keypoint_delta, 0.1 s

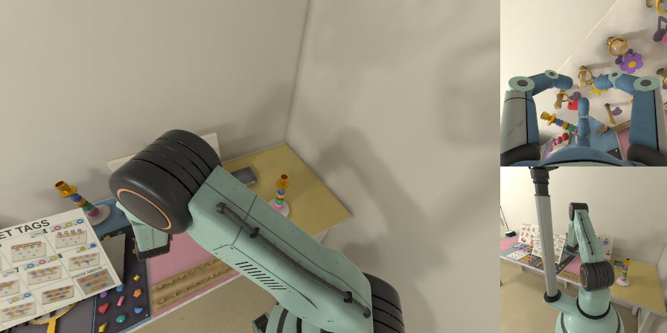R -359 496 419, -42 -1 91, 20 97 10, 34, tips 0 -25 133, 22 12 133, -21 12 132. Base. Head -25 47. Camera 1562, 0 73 68, 100 0 0

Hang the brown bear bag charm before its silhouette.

R504483493497505500499504500t500500500i500500500m501500500 B500500500
